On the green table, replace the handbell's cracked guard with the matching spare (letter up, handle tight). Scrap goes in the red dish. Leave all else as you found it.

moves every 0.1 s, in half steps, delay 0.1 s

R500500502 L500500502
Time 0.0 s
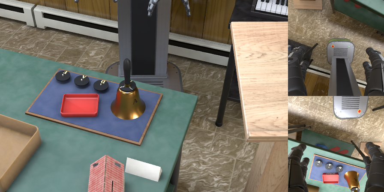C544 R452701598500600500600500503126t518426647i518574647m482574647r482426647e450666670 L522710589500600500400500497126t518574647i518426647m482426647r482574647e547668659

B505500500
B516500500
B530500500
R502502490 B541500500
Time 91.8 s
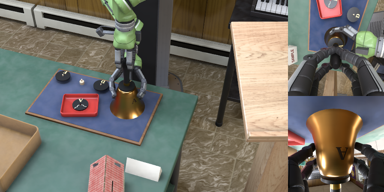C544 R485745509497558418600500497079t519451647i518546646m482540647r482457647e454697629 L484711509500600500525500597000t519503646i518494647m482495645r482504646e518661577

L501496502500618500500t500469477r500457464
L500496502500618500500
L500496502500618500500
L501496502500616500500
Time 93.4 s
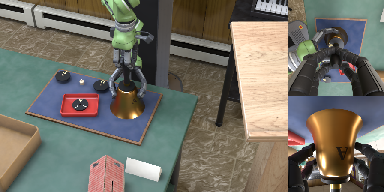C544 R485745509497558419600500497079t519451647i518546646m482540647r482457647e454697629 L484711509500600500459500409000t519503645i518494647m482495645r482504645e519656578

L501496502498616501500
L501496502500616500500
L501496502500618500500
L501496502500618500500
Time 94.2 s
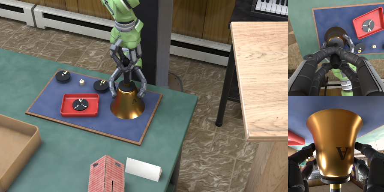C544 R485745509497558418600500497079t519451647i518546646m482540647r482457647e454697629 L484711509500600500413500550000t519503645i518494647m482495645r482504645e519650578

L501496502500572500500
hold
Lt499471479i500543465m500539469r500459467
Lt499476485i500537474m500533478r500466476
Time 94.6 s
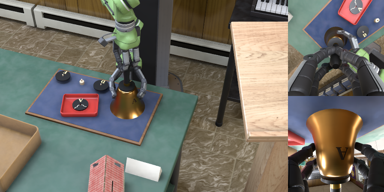C544 R485745509497558419600500497079t519451647i518546646m482540647r482457647e454697629 L484711509500600500450500587000t519503645i518494647m482495645r482504645e519649578

Lt499477486i500536476m500531479r500467478
hold
hold
L500494502
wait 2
L501496502t500476484i500537474m500533477r500465475
L501498502498496500500t500483489i500528482m500525484r500474483
L501498502500488500500t500499497i500509494m500507496r500494495
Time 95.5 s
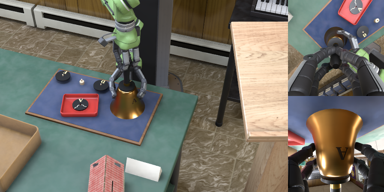C544 R485745509497558419600500497079t519451647i518546646m482540647r482457647e454697629 L484711509500600500450500586000t519503646i518494647m482495645r482504646e519649578

L501496502500474500500t500510500i500494499m500493500r500508500
L501496502500440500500t500510501i500492500m500492501r500510501
L501498502500406500500
L501500502500388500500m500495501r500507501
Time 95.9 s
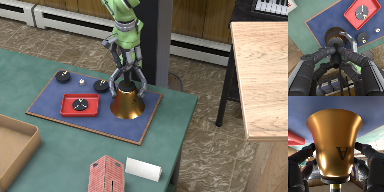C544 R485745509497558418600500497079t519451647i518546646m482540647r482457647e454697629 L484710509500600500426500567007t519512646i518489646m482489646r482511646e519650578

L503500503500386500500r500503501
L501500502500384500500r500501500
L501500502500384500500
L501498502500384500500r500499500
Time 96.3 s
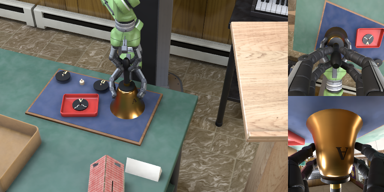C544 R485745509497558418600500497079t519451647i518546646m482540647r482457647e454697629 L484711509500600500400500491012t519514647i518486646m482486646r482515647e519653578

L501498502500384500500
L501500502500384500500
L501500502500384500500
L501498502500382500500
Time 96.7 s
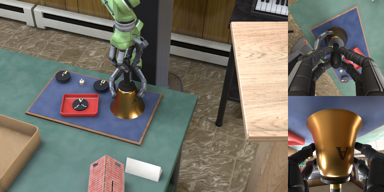C544 R485745509497558418600500497079t519451647i518546646m482540647r482457647e454697629 L484711509500600500439500421012t519514647i518486646m482486646r482514647e519656578

L501498502500384500500
L501498502500384500500
L501498502500384500500
L501498502500384500500
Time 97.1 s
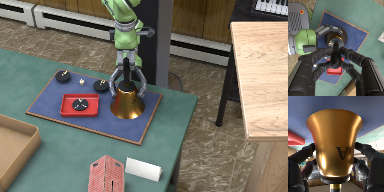C544 R485745509497558418600500497079t519451647i518546646m482540647r482457647e454697629 L484710509500600500517500401012t519514647i518486646m482486646r482514647e518658578

L501498502500384500500
L501498502500384500500
L501500502500384500500
L501500502500384500500
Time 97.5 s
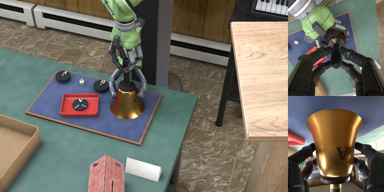C544 R485745509497558418600500497079t519451647i518546646m482540647r482457647e454697629 L484710509500600500584500446012t519514647i518486646m482486646r482514647e518659577

L501498502500384500500
L501498502500384502500
L501498502500384502500
L501498502500382500500
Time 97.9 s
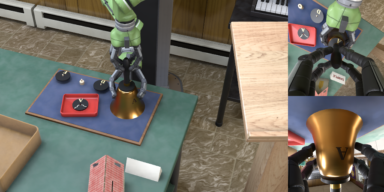C544 R485745509497558418600500497079t519451647i518546646m482540647r482457647e454697629 L484711509500600500597500525012t519514647i518486646m482486646r482514647e518661577

L502498500500384500500
L501500502500384500500
L503498503500384500500
L501498502500384500500
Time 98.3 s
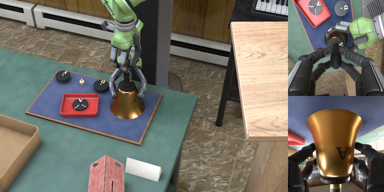C544 R485745509497558418600500497079t519451647i518546646m482540647r482457647e454697629 L484711509500600500547500588012t519514647i518486646m482486646r482514647e518661577

L501498502500390502500
L501498502500430502500
L501498502500472500500
hold
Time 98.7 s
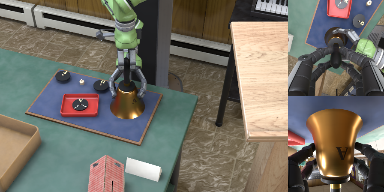C544 R485745509497558418600500497079t519451647i518546646m482540647r482457647e454697629 L484710509500600500487500599012t519514647i518486646m482486646r482514647e518662577

hold
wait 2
L501500502
hold
L503500503
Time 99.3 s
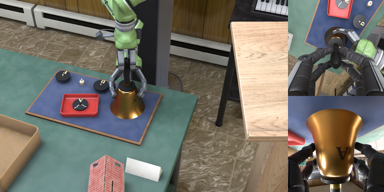C544 R485745509497558418600500497079t519451647i518546646m482540647r482457647e454697629 L484710509500600500486500599012t519514647i518486646m482486646r482514647e518662577

hold
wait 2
Lt500495500i500504500m500504500r500495500
hold
Lt500495500i500504500m500504500r500495500
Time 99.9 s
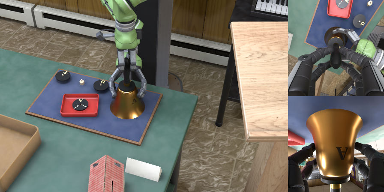C544 R485745509497558418600500497079t519451647i518546646m482540647r482457647e454697629 L484711509500600500486500599011t519513647i518487646m482486646r482514647e518662577

Lt500495500i500505500m500505500r500494500
Lt500495500r500494500
Li500505500m500505500
Lt500499500i500503500m500503500r500498500
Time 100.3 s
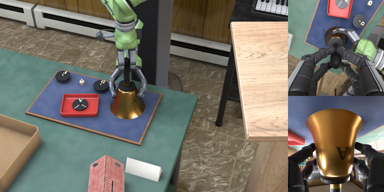C544 R485745509497558418600500497079t519451647i518546646m482540647r482457647e454697629 L484711509500600500486500599000t519507647i518491647m482491647r482507647e518662577

Lt500488494i500517492m500517492r500482491
Lt500477487i500532480m500531481r500467479
Lt499469479i500542467m500541468r500457466
L501498502500504500500t499470479r500458466
L501498502500512500500
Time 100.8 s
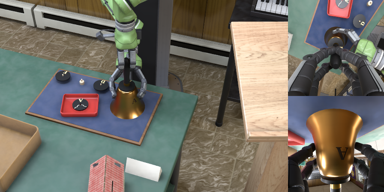C544 R485745509497558418600500497079t519451647i518546646m482540647r482457647e454697629 L484711509500600500486500599000t519503646i518494646m482494646r482504646e518662577

L502498500500540500500t500473482i500539471m500537472r500462470
L502498500500578500500t500478486i500534477m500532478r500466476
L501498502500606500500
L501498502500616502500t499476484i500536475m500534476r500464474
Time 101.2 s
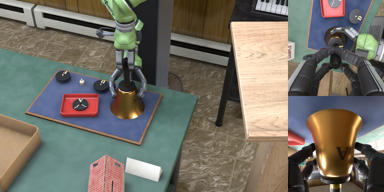C544 R485745509497558418600500497079t519451647i518546646m482540647r482457647e454697629 L484711509500600500515500599000t519503646i518494646m482495646r482504646e518661577

L501498502500616502500t499473481i500540470m500538471r500461469
L501498502498618500500t499470479i500543466m500541467r500458465
L501498502498618500500t499469477i500544463m500542465r500456462
L500498502500616500500
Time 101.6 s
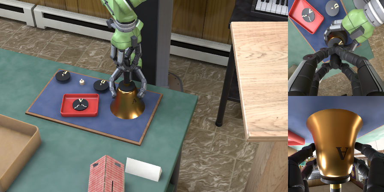C544 R485745509497558418600500497079t519451647i518546646m482540647r482457647e454697629 L484711509500600500583500556000t519503645i518494646m482495646r482504646e519661577

L500496502500616500500
L501496502500618500500
L501498502500616500500
L501496502500616500500
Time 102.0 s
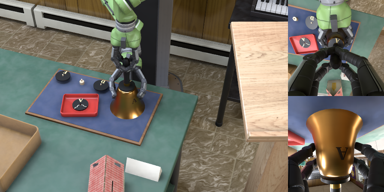C544 R485745509497558419600500497079t519451647i518546646m482540647r482457647e454697629 L484711509500600500597500476000t519503645i518494646m482495645r482504646e519660577

L501496502498616500500
L501498502498618500500
L501498504500618500500
L501496504500618500500
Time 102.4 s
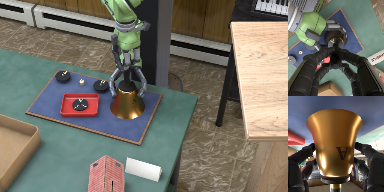C544 R485745509497558419600500497079t519451647i518546646m482540647r482457647e454697629 L484711509500600500548500412000t519503645i518494646m482495645r482504646e519659578

L501496502500616500500
L501498502498616500500
L501496502498616500500
L501496504500616500500
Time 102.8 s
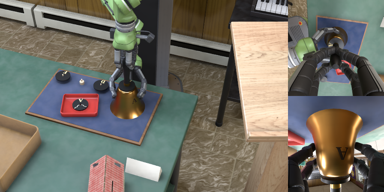C544 R485745509497558419600500497079t519451647i518546646m482540647r482457647e454697629 L484711509500600500468500405000t519503645i518494646m482495645r482504646e519657578

L501496502500618500500
L501496502500618500500
L501498502500616500500
L501496504500616500500
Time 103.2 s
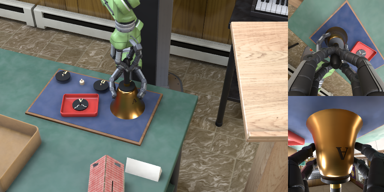C544 R485745509497558418600500497079t519451647i518546646m482540647r482457647e454697629 L484711508500600500408500460000t519503645i518494646m482495645r482504646e519654578

L503496505500616500500
L503496505500618500500
L503496503500616502500
L501496502500616502500
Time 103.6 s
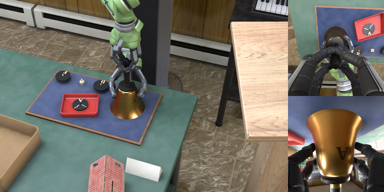C544 R485745509497558418600500497079t519451647i518546646m482540647r482457647e454697629 L484711509500600500409500541000t519503645i518494646m482495645r482504646e519651578

L501496502498592500500
L501496502498548500500
L501496502500514500500t500472480i500542467m500540469r500459466
Lt500477485i500536475m500533477r500465474
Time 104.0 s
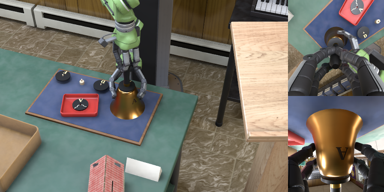C544 R485745509497558418600500497079t519451647i518546646m482540647r482457647e454697629 L484711509500600500449500586000t519503645i518494646m482495645r482504646e519649578

Lt500478486i500534477m500532478r500466476
Lt499481488i500531480m500529481r500470479
L503498503500496500500t499492495i500517490m500515491r500484490
L503498503500490500500t499506500i500499498m500498499r500503498
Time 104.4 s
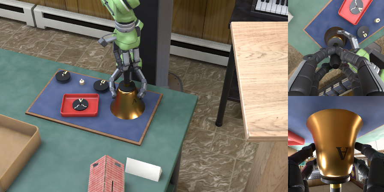C544 R485745508497558418600500497079t519451647i518546646m482540647r482457647e454697629 L484711508500600500450500587000t519503645i518494646m482495646r482504647e519649578

L501498502500484500500t500511501i500492500m500491501r500510500
L501498502500460500500
L503498505500422500500t500507501
L503498503500396500500
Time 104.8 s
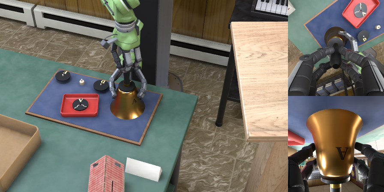C544 R485745509497558418600500497079t519451647i518546646m482540647r482457647e454697629 L484711508500600500432500574010t519513646i518488646m482488646r482513646e519649578

L501500502500386500500
L501498502500384500500t500499500
L501498504500384500500t500499500
L501498502498384500500
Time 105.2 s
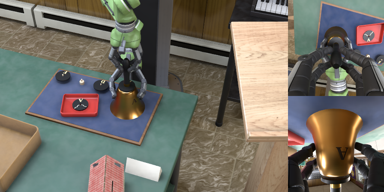C544 R485745508497558418600500497079t519451647i518546646m482540647r482457647e454697629 L484711508500600500400500502013t519514647i518486646m482486646r482514647e519653578

L501498502498384500500
L501498502500384500500
L501498502500384500500
L501500502500384500500
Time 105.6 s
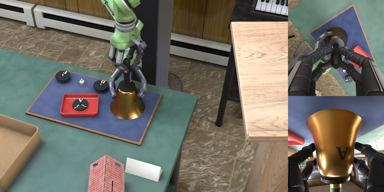C544 R485745508497558418600500497079t519451647i518546646m482540647r482457647e454697629 L484711508500600500431500428012t519514646i518486646m482486647r482514647e519655578

L501498504500384500500
L501498504500384500500
L501498502500382500500
L501498502500384500500
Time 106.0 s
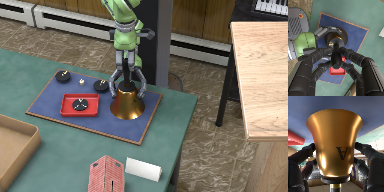C544 R485745508497558418600500497079t519451647i518546646m482540647r482457647e454697629 L484711508500600500507500400012t519514646i518486646m482486647r482514647e518658578

L503498503500384502500
L503498503500384502500
L503498503500384500500
L501498502500384500500
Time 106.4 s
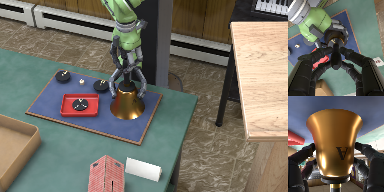C544 R485745508497558418600500497079t519451647i518546646m482540647r482457647e454697629 L485711508499600500578500438012t519514646i518486646m482486647r482514647e519660578

L501500504500384500500
L501498502500384500500
L501496502500384500500
L501498502500384500500
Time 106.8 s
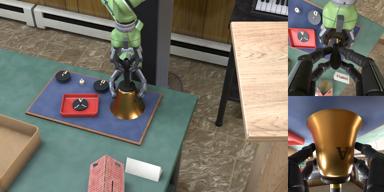C544 R485745508497558418600500497079t519451647i518546646m482540647r482457647e454697629 L485711508500600500599500515012t519514646i518486646m482486647r482514647e518661577

L501498504500384502500
L501498502500382502500
L503498503500382500500
L501498502500384500500
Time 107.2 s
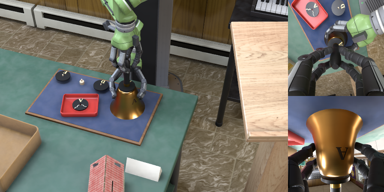C544 R485745508497558418600500497079t519451647i518546646m482540647r482457647e454697629 L484711508500600500555500583012t519514646i518486646m482486647r482514647e518661577

L501498502500384500500
L501498504500410500500
L501498502500452500500
hold
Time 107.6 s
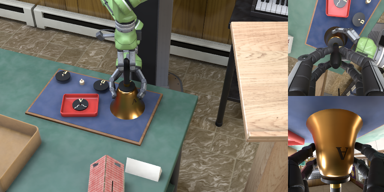C544 R485745508497558418600500497079t519451647i518546646m482540647r482457647e454697629 L484711508500600500488500599012t519514646i518486646m482486647r482514647e518661577

hold
hold
Lt500495500i500504500m500505500r500495500
hold
Lt500495500i500504500m500505500r500495500
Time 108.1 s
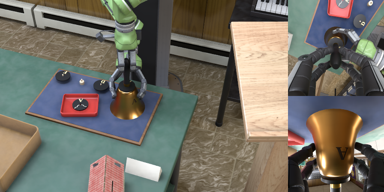C544 R485745508497558418600500497079t519451647i518546646m482540647r482457647e454697629 L484711508500600500486500599009t519512647i518487646m482488647r482513647e518661577

Lt500495500i500505500m500505500r500495500
Lt500495500m500505500r500495500
Li500505500m500505500r500495500
Lt500499499i500501499m500502499r500499499
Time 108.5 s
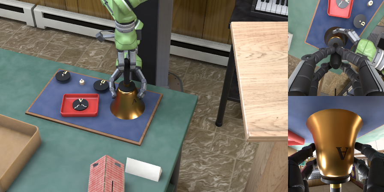C544 R485745508497558418600500497079t519451647i518546646m482540647r482457647e454697629 L484711508500600500486500599000t519506647i518491647m482492647r482507647e518661577

Lt500486493i500520490m500521489r500480490
Lt500474484i500536476m500537475r500464475
Lt500467476i500545464m500545462r500455463
L503496505500504502500m500544463
L503496505500512502500i500543465r500457464
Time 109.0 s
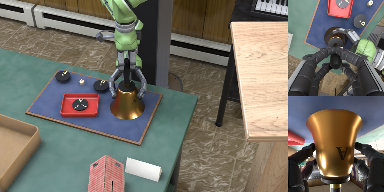C544 R485745508497558418600500497079t519451647i518546646m482540647r482457647e454697629 L484711508500600500486500599000t519503645i518494646m482495646r482505646e518661577

L501496502500540500500t499470478
L501496502498578500500
L501496502498606500500m500543464
L501496502500616500500
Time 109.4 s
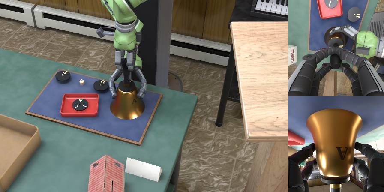C544 R485745509497558418600500497079t519451647i518546646m482540647r482457647e454697629 L484711508500600500524500597000t519503645i518494646m482496646r482505646e518662577

L501496502500616500500
L503496503500618500500
L503496505500618500500
L503496505500618500500
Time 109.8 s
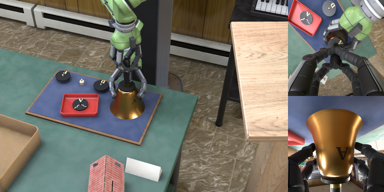C544 R485745509497558418600500497079t519451647i518546646m482540647r482457647e454697629 L484711508500600500588500547000t519503645i518494646m482496646r482505646e518661577

L501496502500616500500
L501496502500616500500
L501496502500616500500
L501496502500618500500
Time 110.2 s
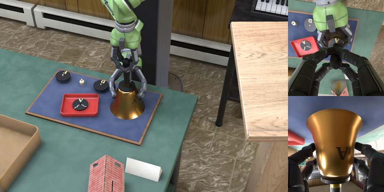C544 R485745509497558418600500497079t519451647i518546646m482540647r482457647e454697629 L484711508500600500594500467000t519503645i518494646m482496646r482505646e518660577

L503496505498618500500
L503496505498618500500
L503496503500616500500
L501496502500616500500
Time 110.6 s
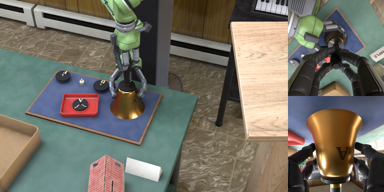C544 R485745509497558418600500497079t519451647i518546646m482540647r482457647e454697629 L484711509500600500539500408000t519503645i518494646m482496646r482505646e519659578

L501496502500616500500
L501496502500618500500
L503496503500618500500
L503496503500616500500
